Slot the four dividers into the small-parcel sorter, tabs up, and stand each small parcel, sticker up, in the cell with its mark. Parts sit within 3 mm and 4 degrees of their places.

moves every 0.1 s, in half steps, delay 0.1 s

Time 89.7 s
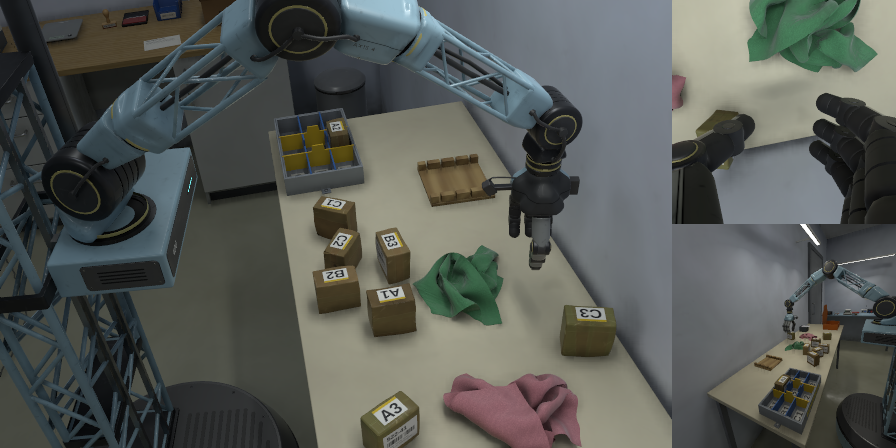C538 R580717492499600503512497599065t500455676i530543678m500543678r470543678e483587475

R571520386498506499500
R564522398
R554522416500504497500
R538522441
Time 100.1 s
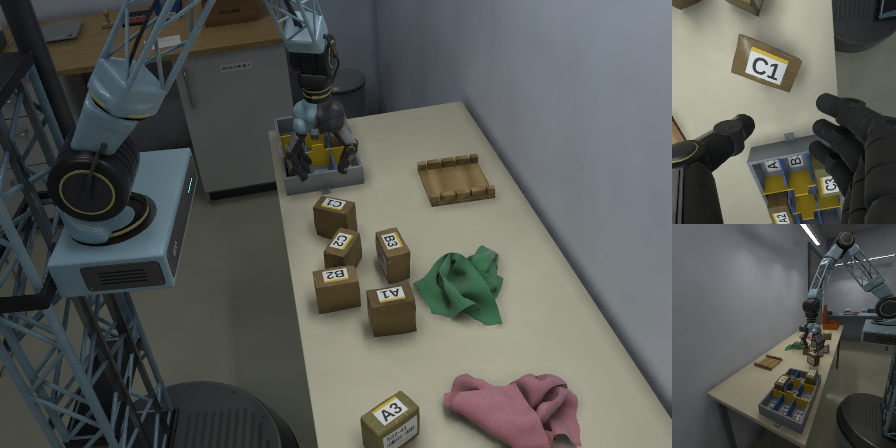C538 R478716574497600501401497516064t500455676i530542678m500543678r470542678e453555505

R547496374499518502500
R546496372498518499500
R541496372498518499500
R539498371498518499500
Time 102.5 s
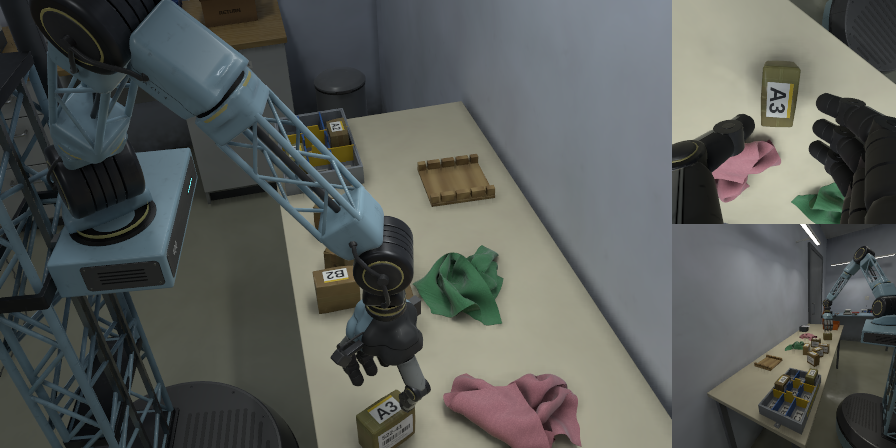C538 R503724423498600503440496580064t500455676i530542678m500543678r470542678e433565431

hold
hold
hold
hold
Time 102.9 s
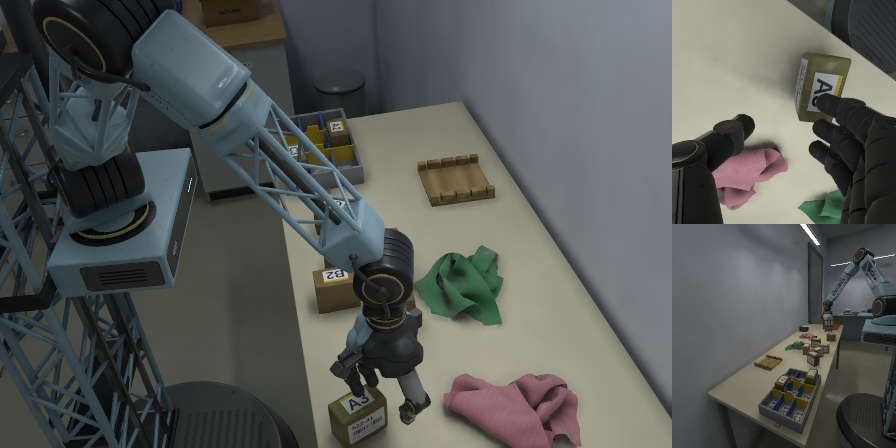C538 R503725422498600503441497581064t500455676i530542678m500543678r470542678e433565431

hold
R486494505500502500500
R471490513500506500500
R446494523500508500500
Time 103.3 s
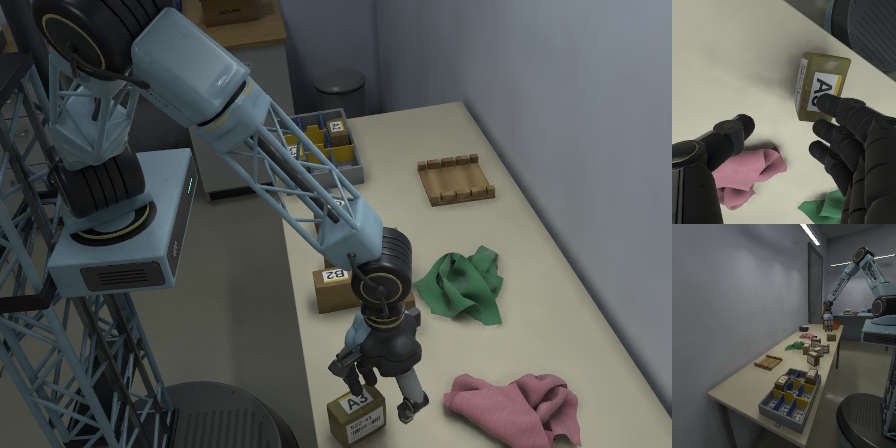C538 R500724423498600502442497582064t500455676i530542678m500543678r470542678e432563432

R436502527500510500500
R442508525500510500500
R460510518500508503500
R481508509500504503500
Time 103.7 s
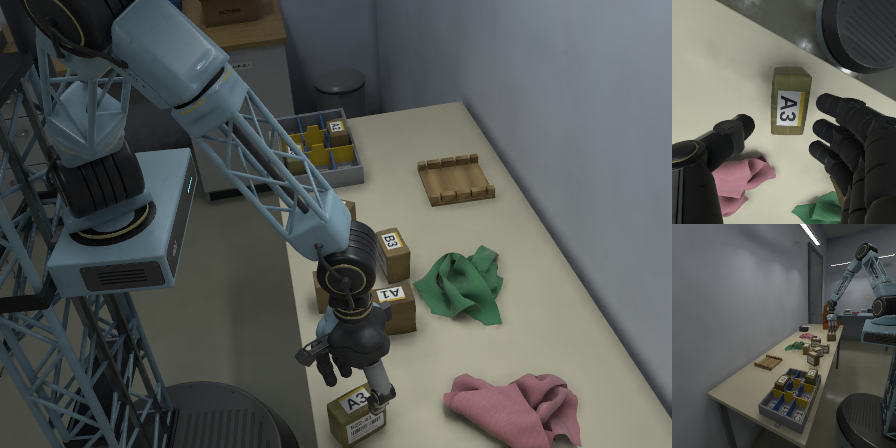C538 R490725428499600502447498585064t500455676i530542678m500543678r470542678e428559436

R493504503
hold
R500498500
hold
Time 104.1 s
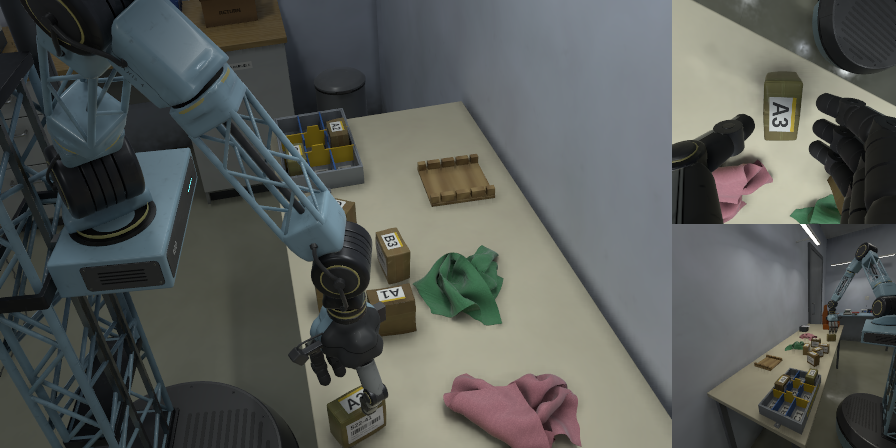C538 R489725428498600502448497585064t500455676i530542678m500543678r470542678e428559436

R500506500
R500518500
R500532500501498498500
R501538498
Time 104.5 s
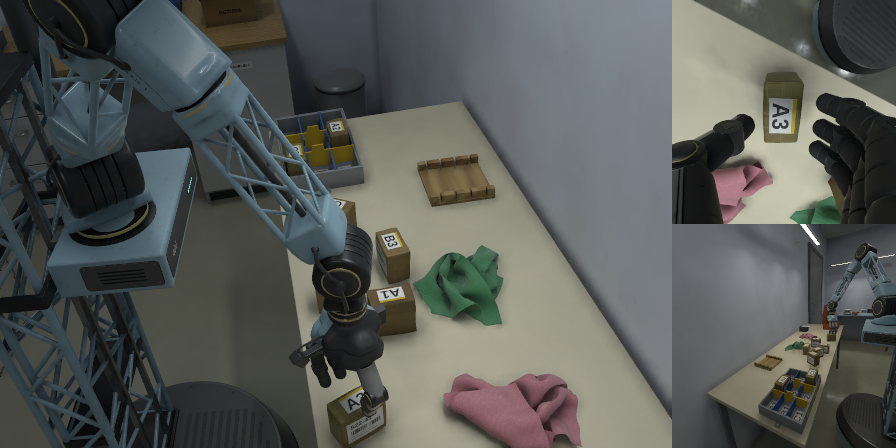C538 R489729428498600503448497585064t500455676i530542678m500543678r470542678e430561435

R498538499
R500528500
R500518503
hold
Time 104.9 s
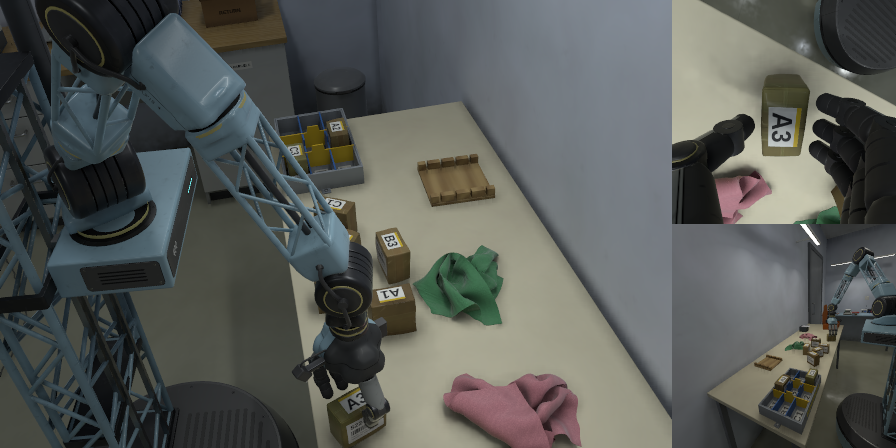C538 R489735428498600503447497585064t500455676i530542678m500543678r470542678e434564433

R500502500
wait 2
Rt500504500i500496500m500497500r500496500
Rt500505500i500495500m500495500r500495500
Rt500505500i500495500r500495500
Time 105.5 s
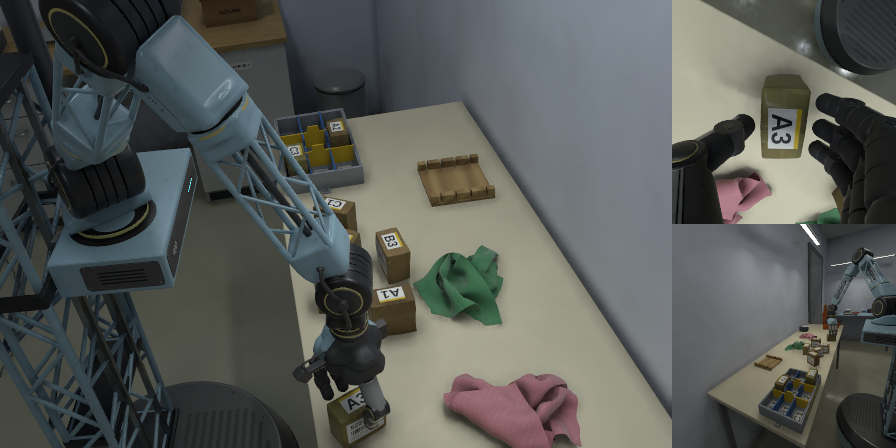C538 R489735428498600503447497585060t500457676i530540678m500541678r470540678e435565433

Rt500505500i500495500m500495500r500495500
Rt500505500i500495500m500495500r500495500
Rt500505500i500495500m500495500r500495500
Rt500501500i500495500m500495500r500495500
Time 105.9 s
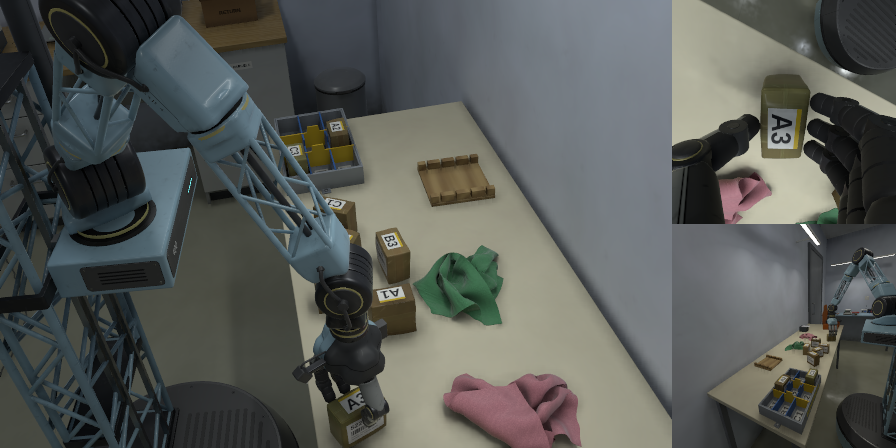C538 R489735428498600503447497585050t500461676i530535678m500535678r470535678e435565433

Rt500501500i500499500m500500501r500499500
Rt500505499i500498499m500499500r500498499
Rt500510498i500497499m500498499r500497499
Rt500512498i500495499m500495499r500495499
hold
R500490500t500511498i500494499m500495499r500494499
R499472502
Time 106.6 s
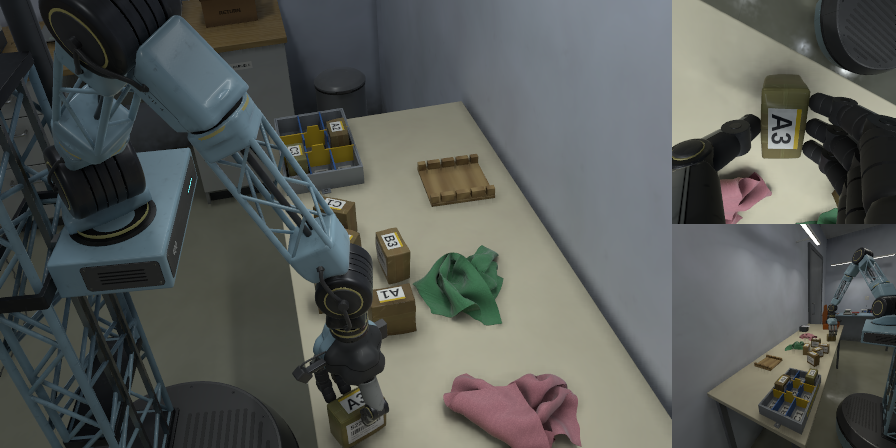C538 R489735428498600503447497585048t500463676i530535678m500535678r470534678e434564433

R501448513500504500500m500494499
R501428533500510500500
R505422561500518500500
R506426591500526500500
